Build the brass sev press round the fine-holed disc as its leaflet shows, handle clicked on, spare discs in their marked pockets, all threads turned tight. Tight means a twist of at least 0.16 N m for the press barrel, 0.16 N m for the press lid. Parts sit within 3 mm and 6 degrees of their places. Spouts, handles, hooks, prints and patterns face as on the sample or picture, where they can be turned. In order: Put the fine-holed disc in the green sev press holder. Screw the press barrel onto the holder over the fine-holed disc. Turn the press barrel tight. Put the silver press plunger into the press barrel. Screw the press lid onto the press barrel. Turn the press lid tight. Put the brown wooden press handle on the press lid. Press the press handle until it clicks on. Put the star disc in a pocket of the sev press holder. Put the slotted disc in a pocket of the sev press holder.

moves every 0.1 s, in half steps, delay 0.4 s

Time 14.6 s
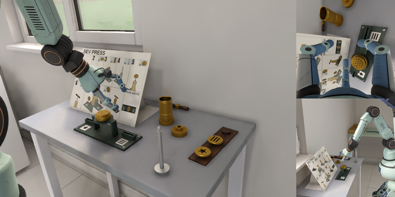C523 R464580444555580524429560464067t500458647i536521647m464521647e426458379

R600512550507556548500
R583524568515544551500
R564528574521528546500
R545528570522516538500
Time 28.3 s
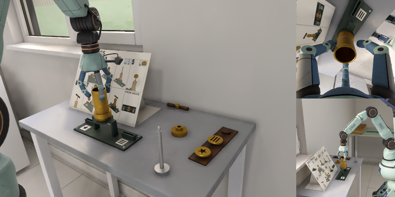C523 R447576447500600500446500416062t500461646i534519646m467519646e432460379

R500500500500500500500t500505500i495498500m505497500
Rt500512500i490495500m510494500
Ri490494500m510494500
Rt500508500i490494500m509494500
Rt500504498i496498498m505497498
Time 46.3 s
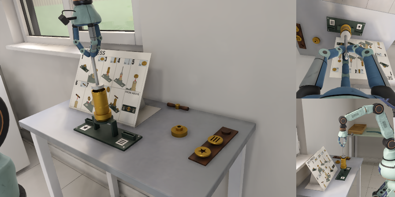C523 R447540447500600499448501586006t500491646i510506646m490506646e428452365

R500558498
R500554498
R500540500
R500524500
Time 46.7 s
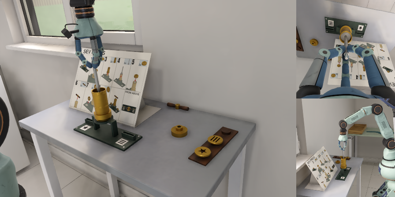C523 R447551447500600499448501586006t500491646i510506646m490506646e429454369

R500512500
hold
hold
hold
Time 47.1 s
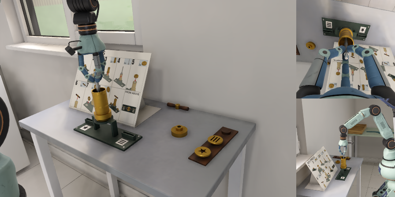C523 R447562447500600499448501586006t500491646i510506646m489506646e430456373

R500500500500494500500t500508496i489494494m510495494
R500500500500488500500t500499500i499500500m501500500
R500498500500484500500t500498500i502501500m498501500
R500496500500484500500t500496500i504502500m497502500
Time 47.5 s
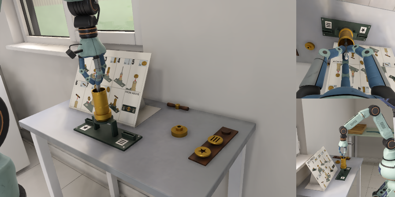C523 R447564447500600499448500586006t500491646i510506646m489506646e431456374

R500484498500488500500t500489499i509505499m491505499
R504466496t500477500i519511500m480512500
R521446488500492500500t500469500i526514500m474516500
R542438476500484498500t500477500i520511500m481511500
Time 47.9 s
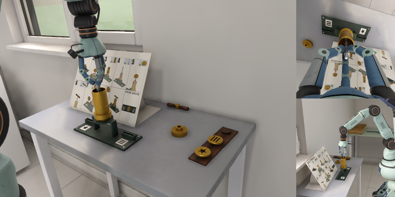C523 R447564447500600499441500581010t500489647i512507647m487507647e431456374

R569458465500474498500m490506500
R590488461500466500500
R594530474500464500500
R590562491500464498500
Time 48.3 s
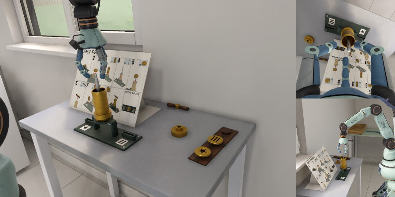C523 R450555445500600500435500576059t500462647i532519647m467519647e430454370

R585580501500464498500
R581582504500464498500
R581582502500466498500
R581580502500466498500
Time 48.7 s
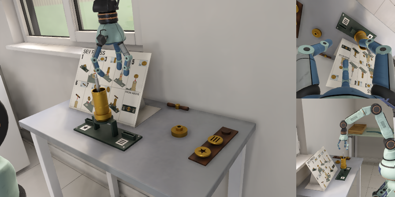C523 R468556438499600500418499558073t500455647i539523646m462522647e434453366

R581582504500466498500
R581582504500466498500
R581582502502466498500
R581580502502466498500
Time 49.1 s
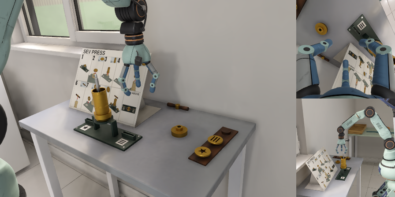C523 R486573438499600500406499535074t500455647i539523646m462522647e444461376

R575574502502468498500
R565568503500472498500
R547548503500480498500
R530530501502488498500
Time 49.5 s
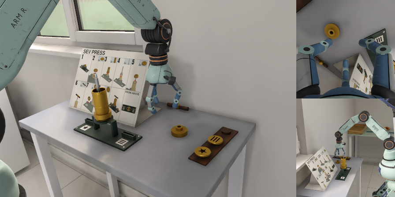C523 R503590439499600500400499510074t500455647i539523646m462522647e457473385

R512512501502494498500
R502504500
hold
R500500500
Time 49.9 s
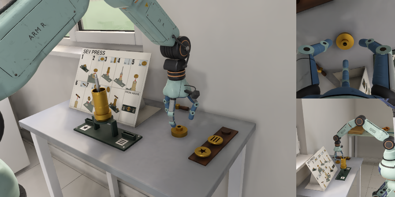C523 R516603439499600500400499491074t500455647i539523646m462522647e468485389

R500502500
R496512500
R494524503
R494536503
R496540502
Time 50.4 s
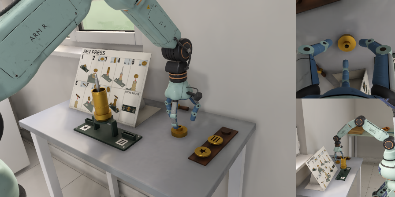C523 R517604439500600500401500489074t500455647i539523646m462522647e469487390

R498536500
R500526500
R500514500
hold
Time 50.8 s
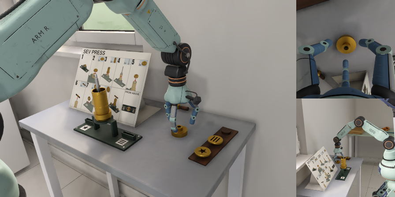C523 R516609439500600500401500490074t500455647i539523646m462522647e470489391

R500500500
hold
Rt500506500i495497500m505497500
Rt500512500i490494500m510494500
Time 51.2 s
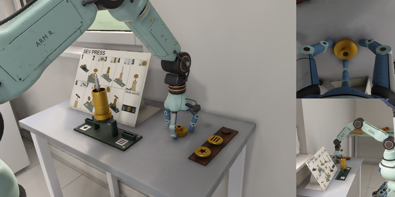C523 R515615439500600500401500490074t500455647i539523646m462522647e471492393

Rt500512500i490494500m510494500
Rt500512500i490494500m511494500
Rt500501500i499500500m505497500
Rt500509497i489494496m510494496
Rt500517493i479487491m520488490
Rt500524491i472483487m528484486
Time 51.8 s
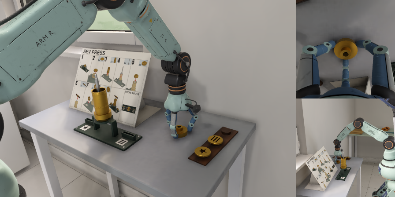C523 R515615439500600500401500490057t500464647i532519647m469518647e471492393

R500496500m527485487
R498480500t500522492
R492458501498498500500
R472432501498490500500
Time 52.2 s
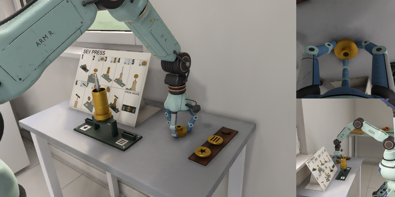C523 R515615439500600500401500490053t500466646i531518646m471517646e471492393

R450412503500482500500
R430402507500474500500
R418402508500470500500
R414402509498468500500
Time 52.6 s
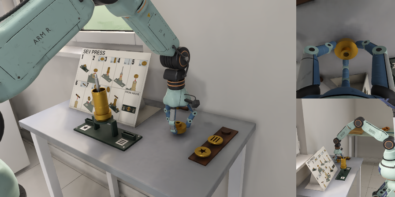C523 R514609439500600500401500488053t500466646i531518646m471517646e469490392

R414402509498468500500
R412402509498466502500
R410402507498466502500
R410404509498466502500
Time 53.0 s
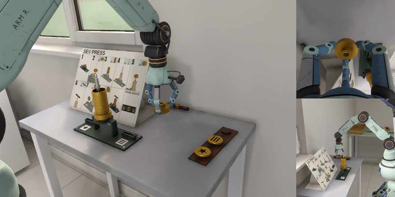C523 R499588441501600500405501469053t500466646i531518646m471517646e457474386

R410408509498464502500
R407414512500462502500
R401424512500458502500
R401452514498452502500
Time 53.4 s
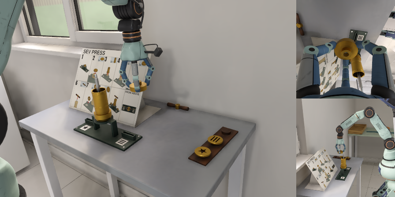C523 R480567443501600500416501446053t500466646i531518646m471517646e444462378

R409484515498452500500
R433504513498462502500
R458510506500474502500
R482510502
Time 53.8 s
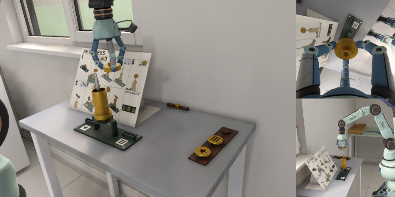C523 R459549445501600500436500424053t500466646i531518646m471517646e433455369

hold
hold
R500498502
R500500502
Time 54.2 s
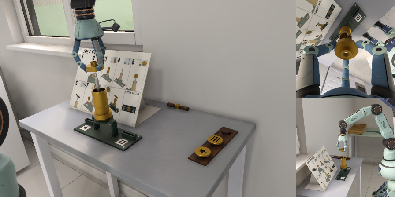C523 R447550447500600499457499410053t500466646i531518646m471517646e429454369

R502512502
R502526502498498502500
R502538502
R500548500500500500500
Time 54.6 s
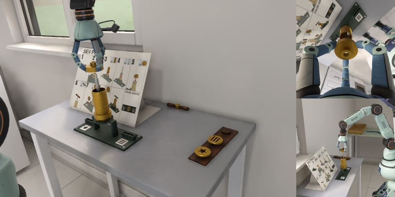C523 R446550447500600499457499410053t500466646i531518646m471517646e429454369

R500552498
R500550498
R500544500
R500536500
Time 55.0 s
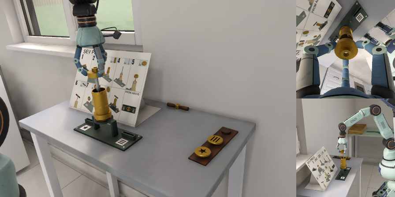C523 R447557448499600498457498410053t500466646i531518646m471517646e430455372

R500526500
R500518500
hold
R500502500500504500500
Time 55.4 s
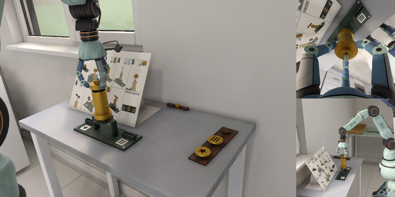C523 R447568448499600498457498410053t500466646i531518646m471517646e431457376

R500502500500526500500
R502502500500552500500
R502502500500578500500
R500502500500594500500
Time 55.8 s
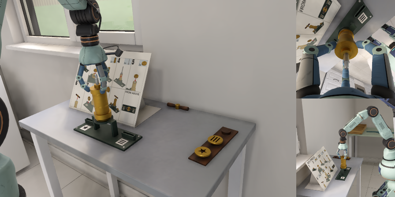C523 R447571448499600499457499410053t500467646i531518646m471517646e431458378

R500502500498604500500
R500502500498604500500
R500502500500604500500
R498502498500604500500
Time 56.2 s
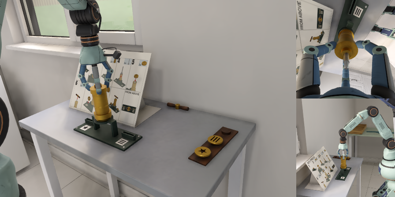C523 R447571448500600499423499437053t500467646i531518646m471517646e431458377

R498502500500602502500
R498502500500602502500
R498502500500604500500
R498502500500604500500
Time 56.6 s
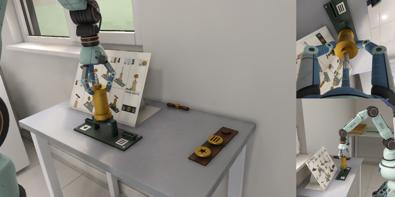C523 R447571448500600499400500509053t500467646i531518646m471517646e431459378

R496502500500602500500
R496502502500602502500
R496502502500604502500
R498502502500604500500m526486489
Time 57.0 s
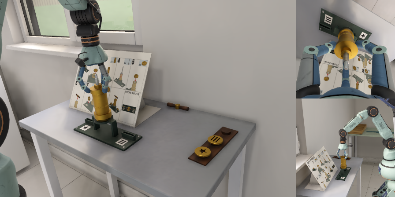C523 R447571447500600499435501576053t500466646i531518646m471517646e432458378

R498502502500604500500
R498502502500604500500
R498502504500602500500
R498502504500604500500
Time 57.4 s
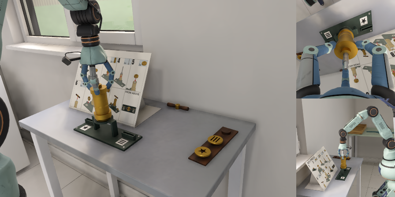C523 R447571447499600499505501600053t500466646i531518646m471516646e432459378

R498502504502602500500
R498502504502604500500
R498502504500604500500
R500502504500602500500
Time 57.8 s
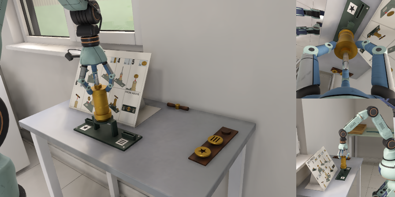C523 R447571447499600498573502568053t500466646i530518646m471516646e432459378

R500502504500604500500
R500502504500604500500
R500502504500604498500
R500502504500602498500
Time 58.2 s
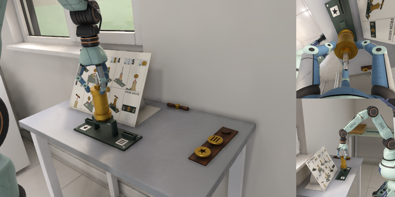C523 R447571447499600498600501497053t500466646i530518646m470517646e432459378

R502502502500602500500
R502502502500600500500
R502502502500586500500i473483487m527486488
R502502502500566500500
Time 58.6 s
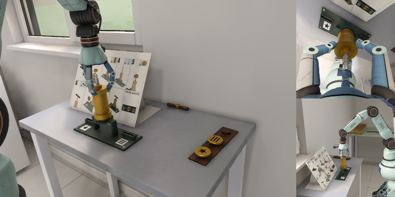C523 R446571447499600499570499429053t500467646i530518646m470517646e432459378

R500502502500538500500
hold
hold
hold
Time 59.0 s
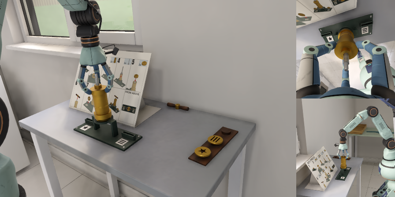C523 R447571447499600499510499400053t500466646i530518646m470517646e432459378

Rt500511496i486491495m514493495
Rt500499500i499500500m501500500
Rt500498500i502501500m498501500
R502504500t500496500i503502500m497502500
Rt500493500i506503500m494503500
Rt500493500m494503500
Ri503501500m496502500
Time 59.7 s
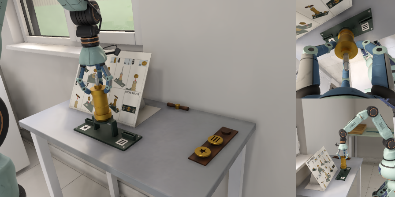C523 R447571447499600499498499400055t500465646i532519646m470518646e432459378

Rt500498500
R500498502500486498500
R500498502500462500500
R500500500500436500500
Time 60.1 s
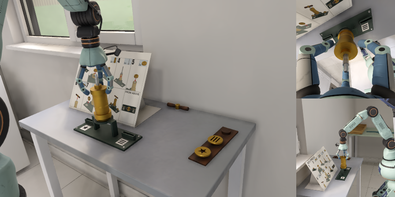C523 R447572447499600499499499400068t500458646i537522646m464521646e432459378

R500502498500414500500
R500500500500400500500
R500500500500396500500
R500500500500396500500
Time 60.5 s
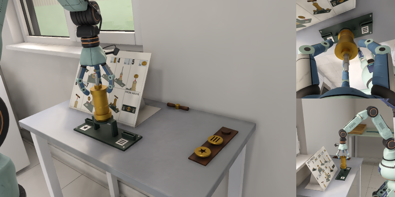C523 R447572448499600499518499402069t500457646i537522646m463521646e432459378

R500500500500396500500
R500500500500398500500
R500500500500396502500
R500500500500396502500
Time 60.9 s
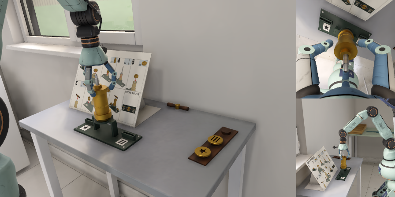C523 R447572447500600499579500439070t500457646i537521646m463521646e432459378

R500500500500396500500
R500500500500396500500
R500500500500398500500
R500500500500398500500
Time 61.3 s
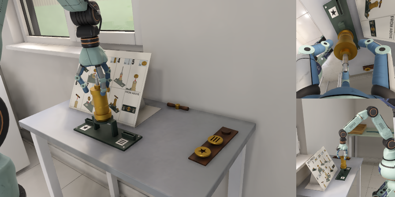C523 R447572447499600499599501512070t500457646i537521646m463521646e432459378

R500500500500396500500
R500500500500396500500
R500500500500396500500
R500500500500398500500
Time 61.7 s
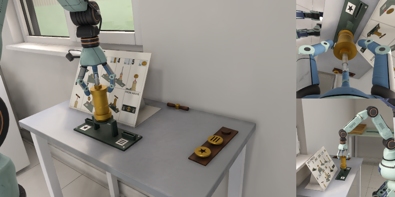C523 R447572447500600499563501577070t500457646i537521646m463521646e432459378

R500500500500398500500
R500500500500398500500
R500500500500396500500
R500500500500396500500
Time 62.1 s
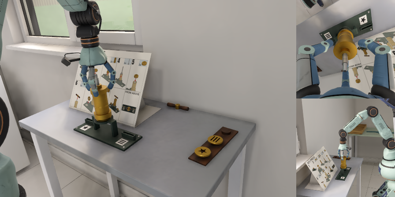C523 R447572447500600499491501600070t500457646i537521646m463521646e432459378

R500500500500398500500
R500500500500396500500
R500500500500396500500
R500500500500396500500
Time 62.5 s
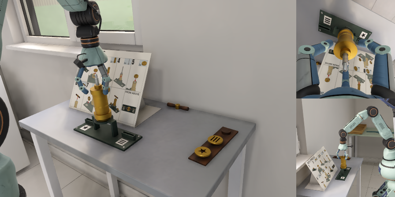C523 R447572447500600499424500565070t500457646i537521646m463521646e432459378

R500500500500396500500
R500500500500398500500
R500500500500398500500
R500500500500406500500
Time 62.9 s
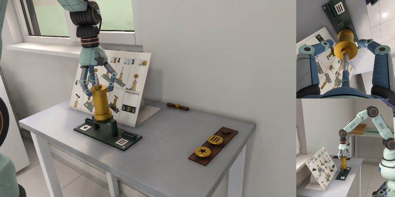C523 R447572447499600499400499493070t500457646i537521646m463521646e432459378

R500500500500422500500
R500500500500448500500
R500500500500476500500
hold
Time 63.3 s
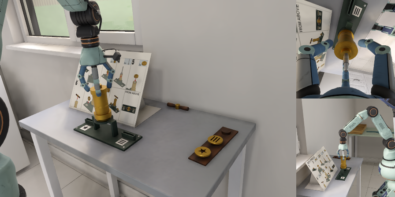C523 R447572447499600499432499426070t500457646i537521646m463521646e432459378

hold
Rt500505500i495497500m505497500
Rt500511500i490494500m510494500
Rt500511500i490494500m510494500
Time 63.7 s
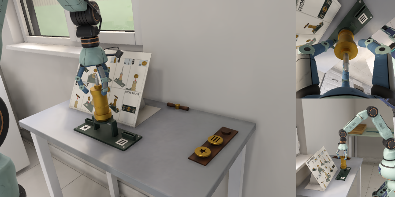C523 R447572447500600499459499409070t500457646i537521646m463521646e432459378

Rt500511500i490494500m510494500
Rt500503499i495497498m505497498
Rt500511496i484491494m516491494
Rt500519492i474485488m526485488
Rt500522492i472484487m528484487
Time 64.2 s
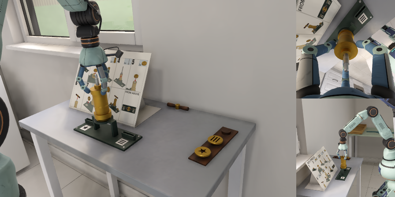C523 R447572447500600499459499409056t500465647i532518647m469518647e432459378

R500500500500504500500
R500500500500526500500
R500500500500552500500m527484487
R500500500500576500500i472486487
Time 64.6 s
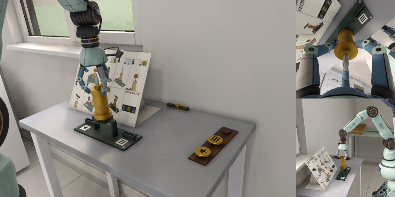C523 R447572447500600499459499409053t500466646i531517646m470517647e432459378

R500500500500592500500
R500500500500602500500
R498500500500604500500
R498500500500604500500
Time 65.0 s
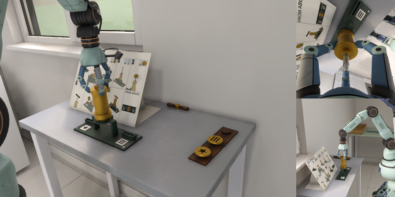C523 R447572447499600499436499423053t500466646i531517646m471518646e432459378

R498500502500604500500
R498500502500602500500
R498500502500602500500
R498500502500604500500
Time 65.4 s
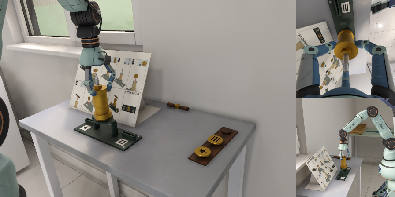C523 R447572447499600499401499488053t500466646i531517646m471517646e432459378

R498500502500606500500
R498500502500604500500
R498500502500602500500
R498500502500604500500
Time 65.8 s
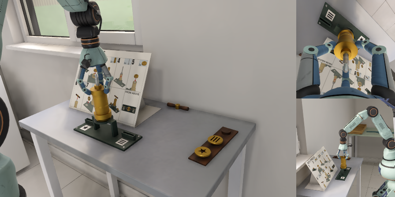C523 R447572447500600499420500560053t500466646i531517646m471517646e432459378

R498500502500602502500i472487488
R500500504500602502500
R500500504500604500500
R498500502500604498500
